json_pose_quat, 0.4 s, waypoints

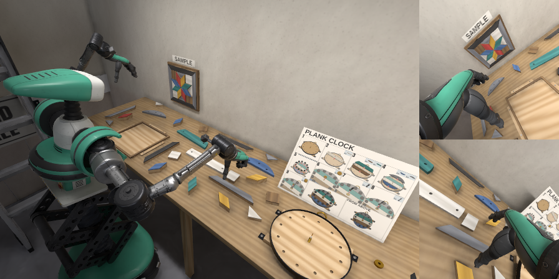R 436 -583 123, 0 -2 -100, 100 -1 0, 96, tips 15 -12 123, 24 105 124, 6 106 125, -10 40 66, -22 39 60. L 432 154 351, 0 0 -100, -100 0 0, 96, tips 15 12 123, 21 -106 124, 4 -106 125, -13 -107 122, -28 -104 102. Base. Camera -170 -952 764, 63 53 -57, 65 -76 2
{"right": {"position": [0.436, -0.583, 0.123], "rotation": [0.007, 0.710, 0.704, -0.004], "gripper": 0.096, "thumb": [0.015, -0.012, 0.123], "index": [0.024, 0.105, 0.124], "middle": [0.006, 0.106, 0.125], "ring": [-0.010, 0.040, 0.066], "little": [-0.022, 0.039, 0.060]}, "left": {"position": [0.432, 0.154, 0.351], "rotation": [0.001, 0.707, -0.707, 0.000], "gripper": 0.096, "thumb": [0.015, 0.012, 0.123], "index": [0.021, -0.106, 0.124], "middle": [0.004, -0.106, 0.125], "ring": [-0.013, -0.107, 0.122], "little": [-0.028, -0.104, 0.102]}, "base": [0.000, 0.000, 0.000]}

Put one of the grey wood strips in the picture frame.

{"right": {"position": [0.429, -0.584, 0.121], "rotation": [-0.002, 0.708, 0.706, -0.004], "index": [0.024, 0.106, 0.124], "middle": [0.005, 0.106, 0.125], "ring": [-0.010, 0.040, 0.067], "little": [-0.021, 0.038, 0.061]}, "left": {"position": [0.431, 0.154, 0.352]}}
